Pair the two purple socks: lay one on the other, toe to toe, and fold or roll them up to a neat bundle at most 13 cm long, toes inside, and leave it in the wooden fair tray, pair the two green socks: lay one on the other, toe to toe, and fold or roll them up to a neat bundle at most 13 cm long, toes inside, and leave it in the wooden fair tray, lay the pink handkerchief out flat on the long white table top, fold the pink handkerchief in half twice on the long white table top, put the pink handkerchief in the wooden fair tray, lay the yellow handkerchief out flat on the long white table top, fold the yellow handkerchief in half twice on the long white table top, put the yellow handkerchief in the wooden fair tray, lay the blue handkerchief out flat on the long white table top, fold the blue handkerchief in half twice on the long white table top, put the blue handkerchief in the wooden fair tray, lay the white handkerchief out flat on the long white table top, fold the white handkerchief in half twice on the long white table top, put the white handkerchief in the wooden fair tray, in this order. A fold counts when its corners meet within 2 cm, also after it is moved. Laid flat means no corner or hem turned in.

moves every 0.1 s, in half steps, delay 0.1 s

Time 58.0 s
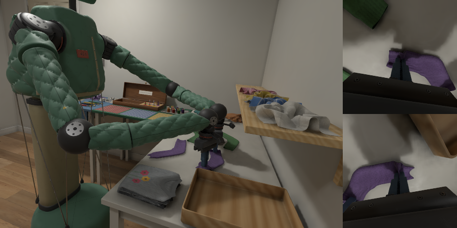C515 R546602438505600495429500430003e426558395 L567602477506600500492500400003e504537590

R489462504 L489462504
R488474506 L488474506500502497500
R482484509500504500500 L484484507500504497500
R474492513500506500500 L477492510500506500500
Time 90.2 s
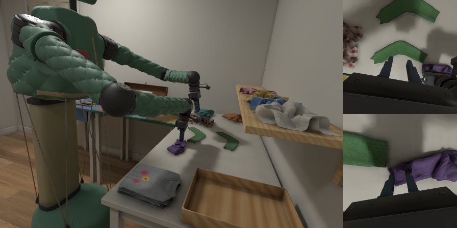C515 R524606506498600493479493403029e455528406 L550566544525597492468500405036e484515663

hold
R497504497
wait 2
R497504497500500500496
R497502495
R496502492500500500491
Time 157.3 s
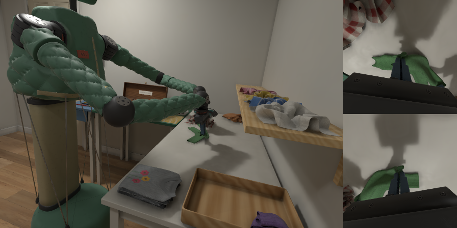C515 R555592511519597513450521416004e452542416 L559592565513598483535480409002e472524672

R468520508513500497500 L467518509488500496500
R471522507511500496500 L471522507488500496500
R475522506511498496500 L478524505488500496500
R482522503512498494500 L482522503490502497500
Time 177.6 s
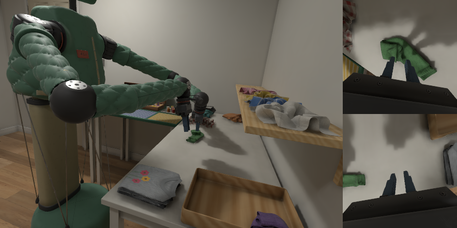C515 R526573465520597484467491406022e434526377 L549591530507595530485531406031e502520631

L483476473478520498500
L480476471478520498500
L481478472480520499500
L487484482484512500500
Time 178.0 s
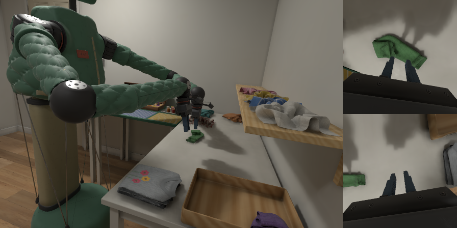C515 R526574465520597484467491406022e434526377 L546587525511598514471517406031e500519637

L493492492494504501500
hold
hold
hold
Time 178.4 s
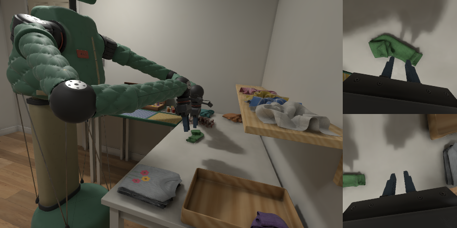C515 R526574465520597484467491406022e434526377 L545586524511599511470514406031e499519637

hold
L487526474497512503500
L476554450495522509503
L474566446496528512500
L483552461496526512500
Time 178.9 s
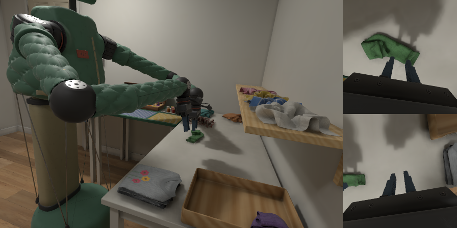C515 R526573465520597484467491406022e434526377 L542594518507599508459511409031e500524632

L489540478497516507500
L492532491
L496524499
L496516499
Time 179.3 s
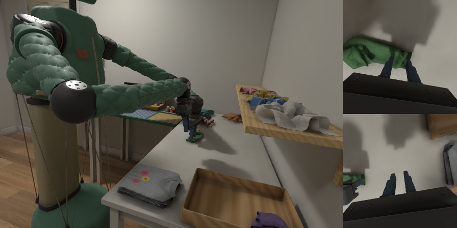C515 R526574465520597484467491406022e434526377 L541603514503600506450507413034e500528629

L497508497
hold
hold
hold
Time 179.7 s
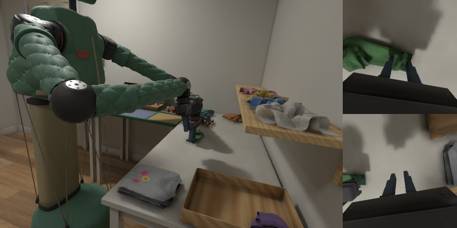C515 R526574465520597484467491406022e434526377 L541605514504600506451507413034e499528629

hold
L497498500
L498502499
L498504499
L498504499
L497502500
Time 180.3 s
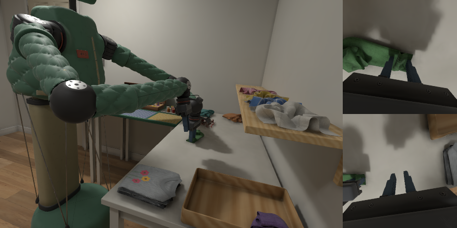C515 R526573465520597484467491406022e434526377 L541606514504600506450507413033e499529629

L497502500
hold
hold
L499504502
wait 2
L499502502501500498495
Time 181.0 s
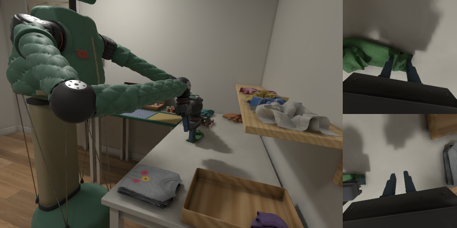C515 R526573465520597484467491406022e434526377 L541606514503600505450506413034e499529629

L501502506
L502502507501500498490
L501502508
L501502508502500501494
L502502507
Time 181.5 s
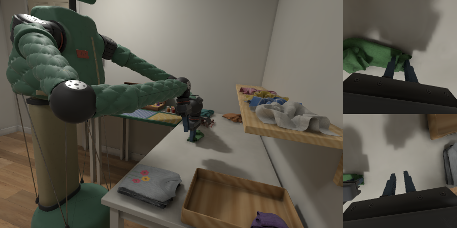C515 R526574465520597484467491406022e434526377 L541606515504600505450507414018e499528630

L501502506501498498496
L501502506
L501502506500500500495
L501504506
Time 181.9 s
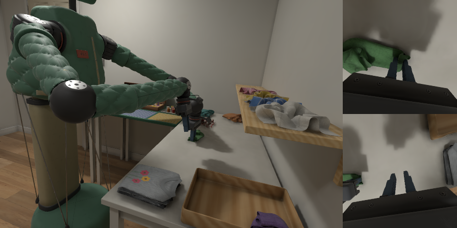C515 R526573465520597484467491406022e434526377 L542606516504600506451507413010e499528630

L499504504502500501497
L499502504
hold
hold
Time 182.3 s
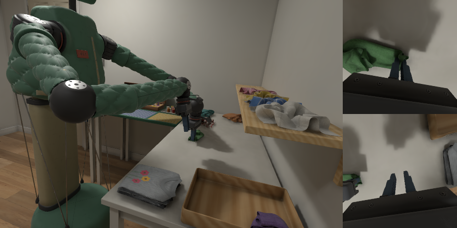C515 R526574465520597484467491406022e434526377 L542606516503600506450506413006e499528631

L497504503
hold
L497502503
hold
hold
L497504503
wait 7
L497502503
hold
L499504502
hold
hold
hold
hold
hold
L497502503
hold
hold
L499504502
